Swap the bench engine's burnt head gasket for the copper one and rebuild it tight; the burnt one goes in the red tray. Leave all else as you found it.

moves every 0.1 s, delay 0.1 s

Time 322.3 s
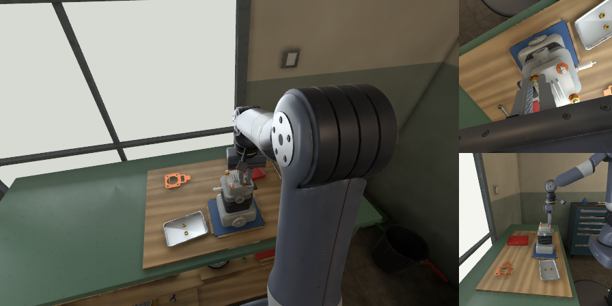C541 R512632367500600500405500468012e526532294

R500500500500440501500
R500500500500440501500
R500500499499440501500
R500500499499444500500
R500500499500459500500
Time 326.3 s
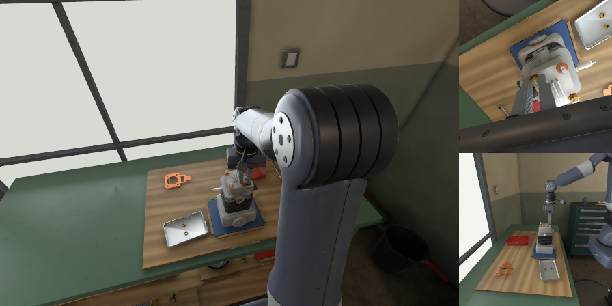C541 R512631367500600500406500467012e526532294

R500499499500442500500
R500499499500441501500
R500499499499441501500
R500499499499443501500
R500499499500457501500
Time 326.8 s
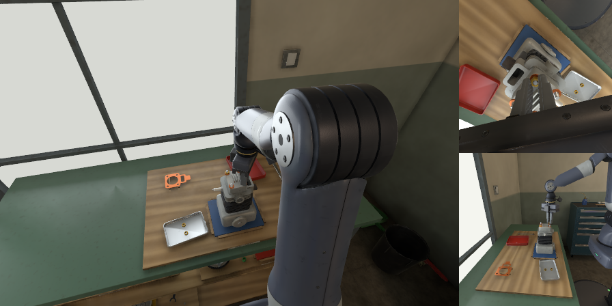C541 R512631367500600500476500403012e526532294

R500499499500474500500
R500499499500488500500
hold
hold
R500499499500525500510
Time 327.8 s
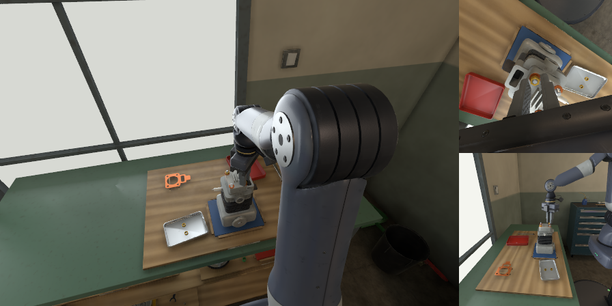C541 R512631367500600500444500417018e526532294

R501495500500558499500
R500497500500559499500
R500499499500559500500
R501499499500559500500
R501500500500558499500
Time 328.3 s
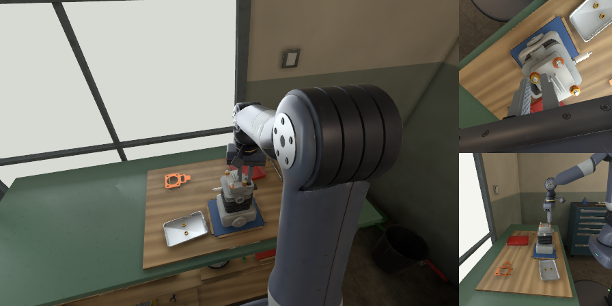C541 R512629367500600500401500515018e526531293

R500500500500559499500
R500500499501559500500
R501500499501559500500
R501502500500559500500
R500505500500560499500
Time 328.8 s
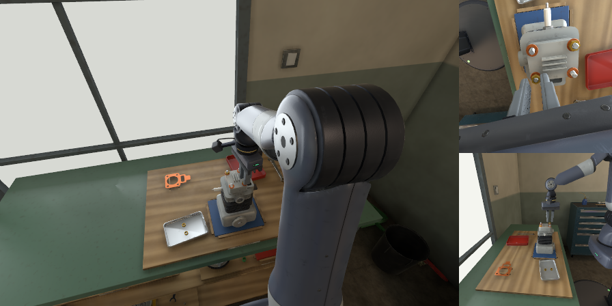C541 R512629367500600500470499595018e526531293

R500505500500560499500
R501504499500557500500
R501502499501542500500
R500500499501522500482
R500499500500488500500
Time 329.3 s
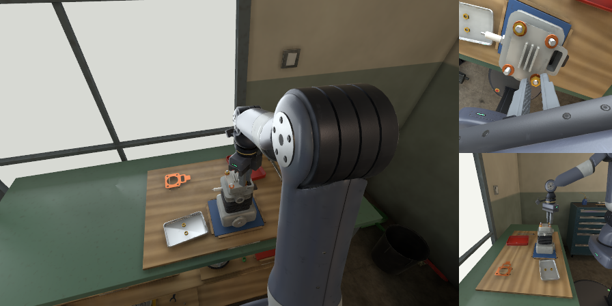C541 R512631367500600500566500575018e526532294

R501499500500458500500
R500499499500443500500
R500499499499442500500
R500499499499441501500
R500499499500442501500
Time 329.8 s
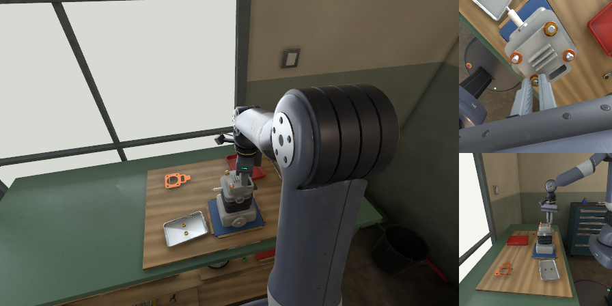C541 R512631367500600500491500600012e526532294

R500499499500442501500
R500499499499443501500
R500499499499442501500
R500499499500441501500
R500499499500442501500
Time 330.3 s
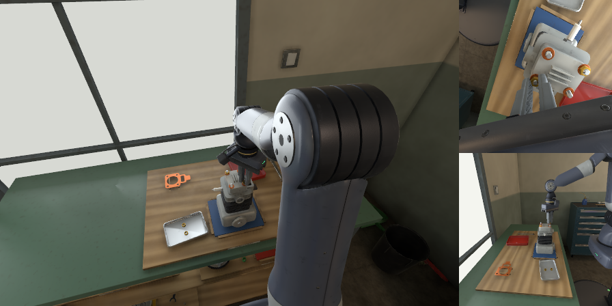C541 R512631367500600500412500547012e526532294

R500499499500442500500
R500499499500441500500
R500499499499441501500
R500499499499443501500
R500499499500441501500
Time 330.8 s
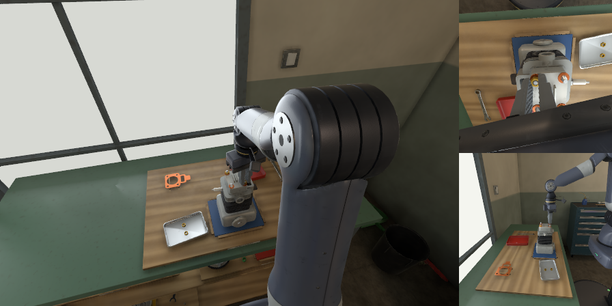C541 R512631367500600500418500443012e526532294

R500499499500443501500
R500499499499442501500
R500499499499443500500
R500499499500441501500
R500499499500441501500
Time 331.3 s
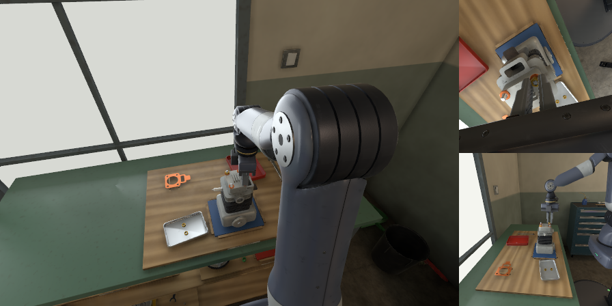C541 R512631367500600500513500401012e526532294

R500499499500442500500
R500499499500442500500
R500499499499444501500
R500499499499458501500
R500499499500475500500
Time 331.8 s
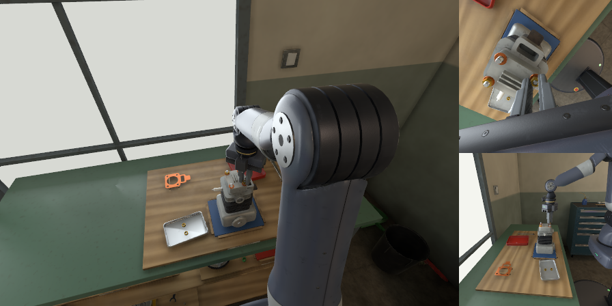C541 R512631367500600500594500467012e526532294

R500498499500487500500
R500496499
hold
hold
R500493499500522500510
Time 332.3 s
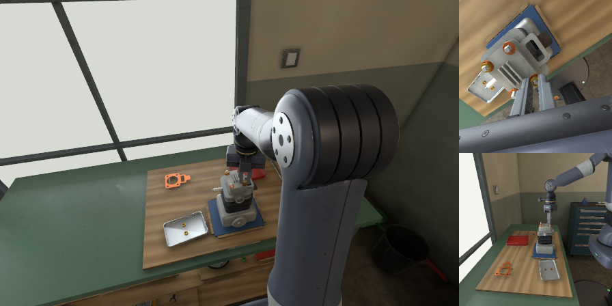C541 R512631367501600500600499491012e526532294

R500491499500544500506
R500492500501551500500
R501499499500551500500
R501500499500551500500
R500500500500550500500
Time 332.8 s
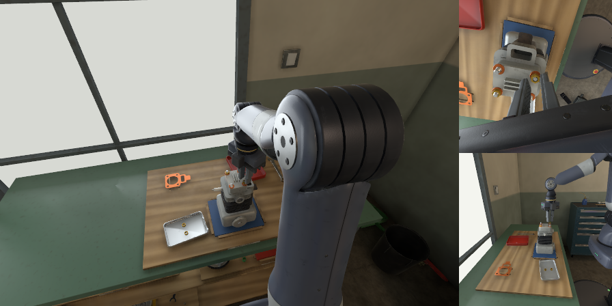C541 R512629367500600500554500416018e526531293

R500502500500552500500
R501504499500551499500
R501505499500550499500
R500505500500549500500
R500503500500538500500
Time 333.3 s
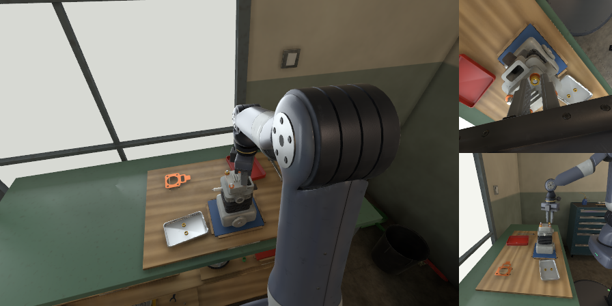C541 R512630367500600500470500405018e526531294

R501500499500520500482
R501499499500490500500
R500499499500463501500
R500499499500451501500
R500499499500449500500
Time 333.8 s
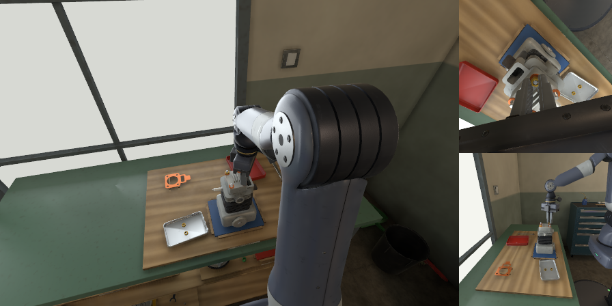C541 R512631367500600500480500402012e526532294

R500499500500449500500
R500500500500449501500
R501500499500450501500
R501499499500449500500
R500500499500448500500
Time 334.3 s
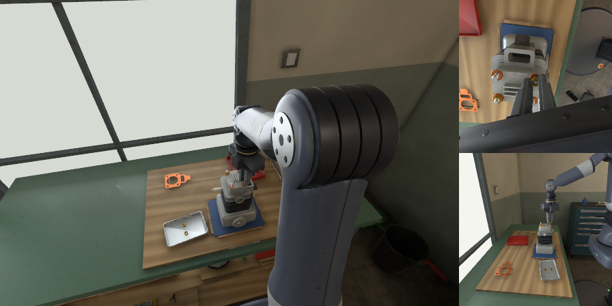C541 R512631367500600500576500435012e526532294

R500500500500451500500
R500500500500462500500
R500499499500476500500
R500497499500488501500
R500496499
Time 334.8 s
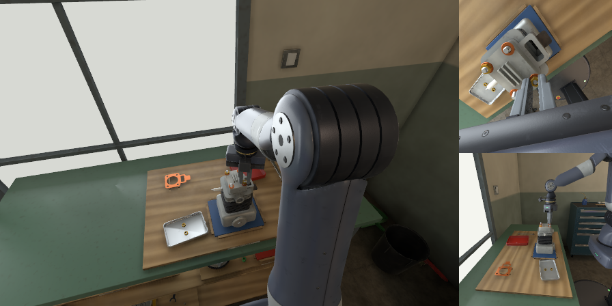C541 R512631367501600500599499489012e526532294

hold
hold
hold
R500493500
R499486499500502500500
R491484496500513500500
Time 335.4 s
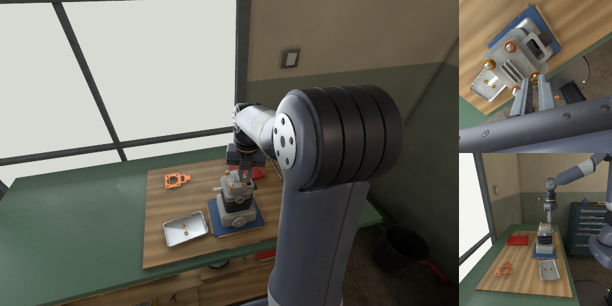C541 R512627367500600500599500489012e526531292

R481487493500526499500
R467496489500535499500
R454506485500540500500
R447516482500546500500
R447523482500550500500
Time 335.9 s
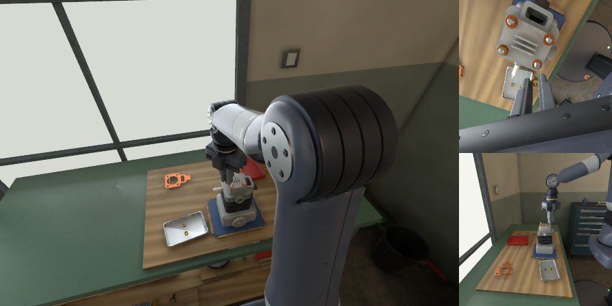C541 R495626361501600500577499436012e523531290

R452532484500550501500
R457540485500549501500
R458545485501550500500
R461545486501549500500
R462547487500549501500
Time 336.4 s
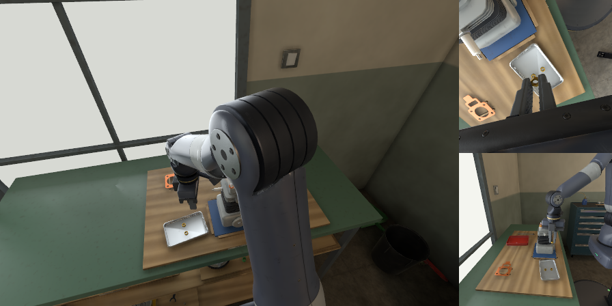C541 R469647352501600500494500400012e510535297

R463549488500549501500
R470549490501548500500
R479550492501546500500
R488544496501539501500
R496533499500528501500
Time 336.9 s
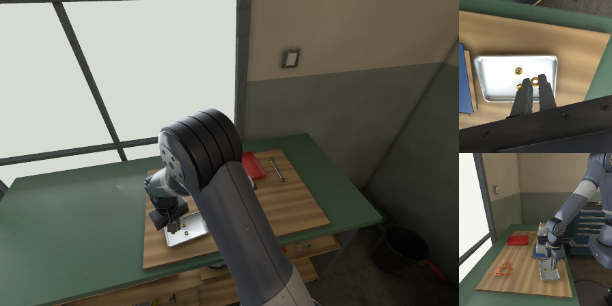C541 R453674346501600500419501442012e491548308

R500522499500515501500
R501513500
R502505499500501500500
hold
hold
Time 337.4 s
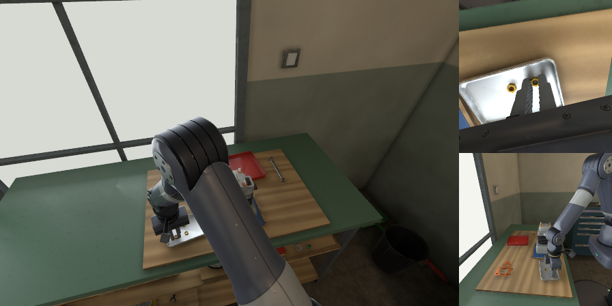C541 R452683346500600500409500460012e486554312

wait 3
R501499500
hold
hold
R501499500500500500510
R501499500500500500507
hold
hold
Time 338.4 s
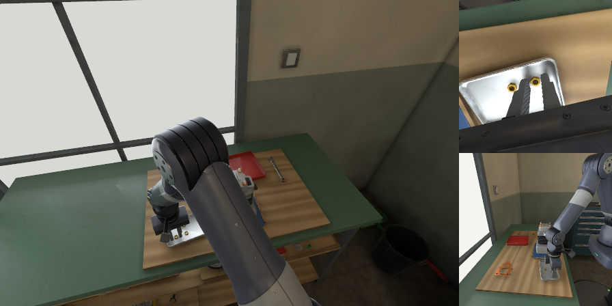C541 R452683346500600500409500459019e486554312

hold
R501493500
R502484500500502500500
R504472501500514500500
R507461503500527500500
R515452509501538500500
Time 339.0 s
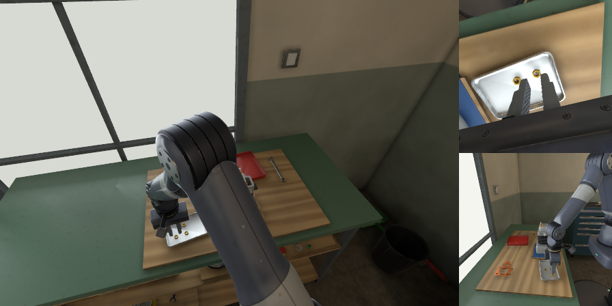C541 R453674347500600500404500473019e489550310

R524448515501545500500
R531449520500547500500
R534452523500546500500
R536453524500546500500
R536454524500546499500
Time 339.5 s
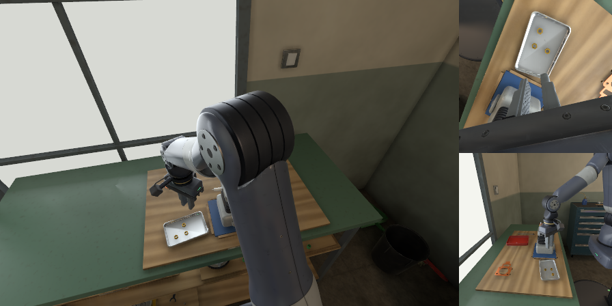C541 R469644359499600500421499562019e508537300

R539455526500547499500
R541460527500547499500
R544473529500546500500
R544487530500543500500
R535501524500537499500
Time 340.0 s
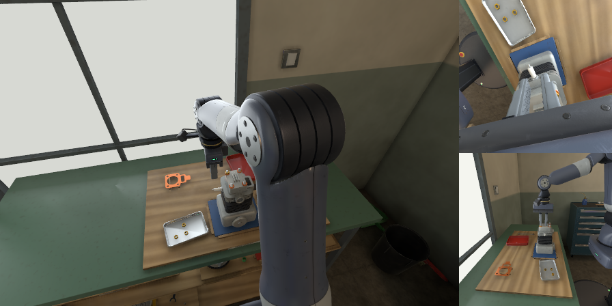C541 R489627373499600500489500599019e517534299

R523511515501530499500
R511515507501517499500
R504513501
R501507499
R500502499500500500500
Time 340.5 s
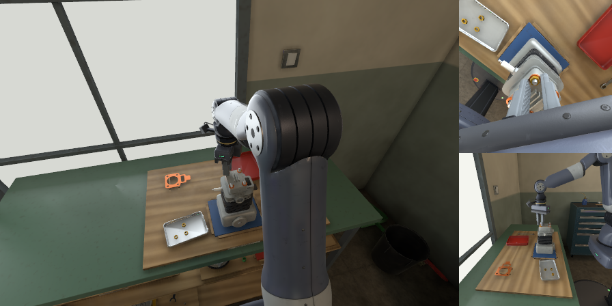C541 R498632379500600500525500597019e520537305

hold
hold
hold
hold
R501499499500476500481
R501499499500452500500
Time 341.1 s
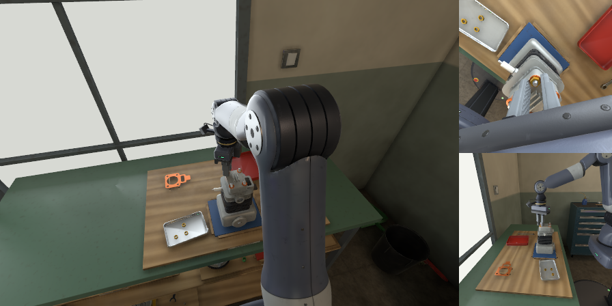C541 R498632379500600500511500599014e519537305

R501499499500443501500
R501499500500443501500
R501499500500444500500
R501499500500443500500
R501500500500443500500
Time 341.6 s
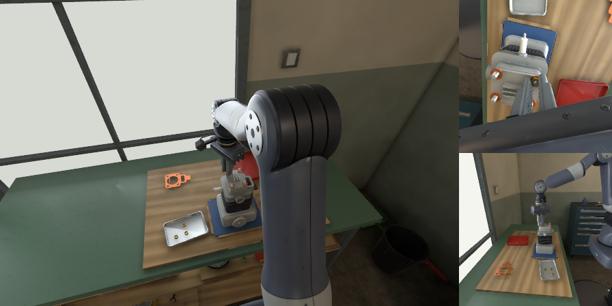C541 R498632379500600500424500565012e520537305

R501499500500443500500
R501499500500443500500
R501499500500443501500
R501500500499444501500
R501500500500443500500
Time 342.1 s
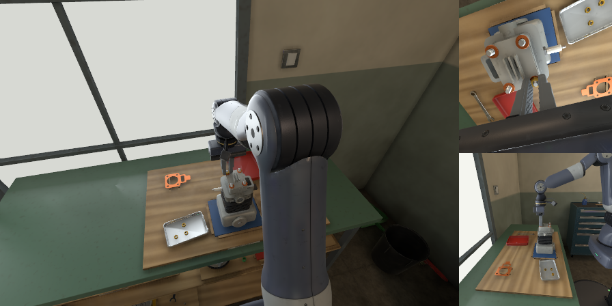C541 R498632379500600500407500464012e520537305

R501500500500442500500
R500500500500442501500
R500500500500442501500
R500500500500445500500
R500500500500459500500
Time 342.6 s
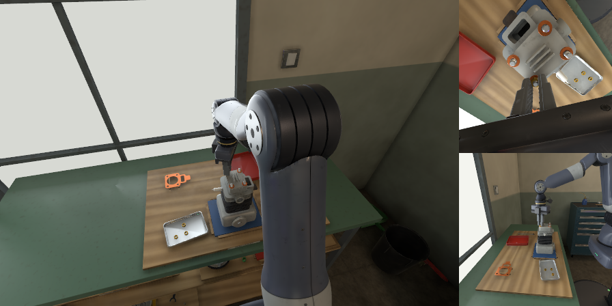C541 R498632379500600500489500401012e519537305

R500500499500479500510
R500500499500512500506
R500500499500543500500
R501498500500558500500
R501497500500559500500
